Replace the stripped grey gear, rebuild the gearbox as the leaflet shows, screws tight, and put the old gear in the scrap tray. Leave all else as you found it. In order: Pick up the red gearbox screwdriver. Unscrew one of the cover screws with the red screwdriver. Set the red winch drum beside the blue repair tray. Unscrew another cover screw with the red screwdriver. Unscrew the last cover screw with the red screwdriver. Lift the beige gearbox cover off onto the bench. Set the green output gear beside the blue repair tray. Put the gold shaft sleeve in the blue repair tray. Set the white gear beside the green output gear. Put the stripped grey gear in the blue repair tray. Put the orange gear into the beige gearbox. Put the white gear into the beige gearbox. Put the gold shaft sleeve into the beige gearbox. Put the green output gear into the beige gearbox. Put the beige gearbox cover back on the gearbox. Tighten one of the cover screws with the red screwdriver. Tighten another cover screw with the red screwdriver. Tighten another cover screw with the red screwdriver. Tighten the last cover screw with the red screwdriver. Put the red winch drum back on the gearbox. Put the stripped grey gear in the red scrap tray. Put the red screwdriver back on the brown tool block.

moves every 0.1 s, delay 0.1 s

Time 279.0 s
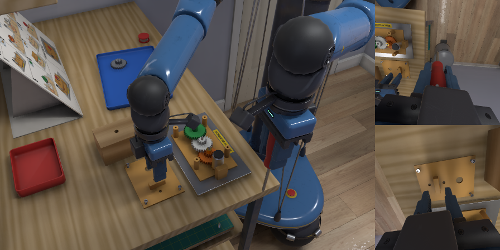C546 R482668375501600500455500589030e509593449 L538625352500600500534500406027e588583412

hold
R501499500500499501500
hold
R500500500
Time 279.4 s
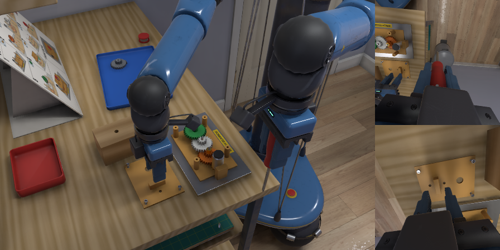C546 R482668375500600500455500589030e509593449 L538625352500600500534500406027e588583412

hold
hold
hold
R500508501
R500518500
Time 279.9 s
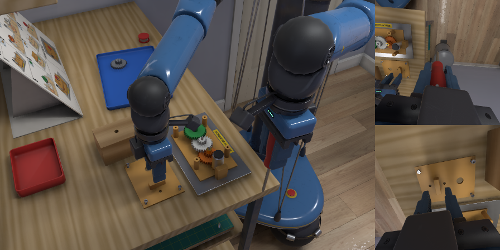C546 R482668375500600500455500589030e509593449 L538625352500600500534500406027e588583412

R500521500
R500519499
R500515500
R500510501
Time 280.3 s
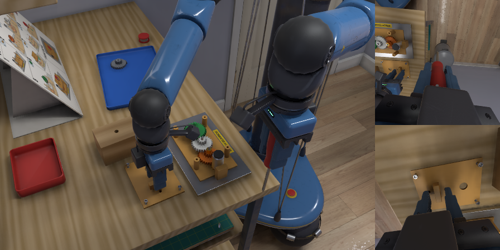C546 R482677375500600500455500589030e508590446 L538625352500600500534500406027e588583412

hold
hold
R501500500500500500470
hold
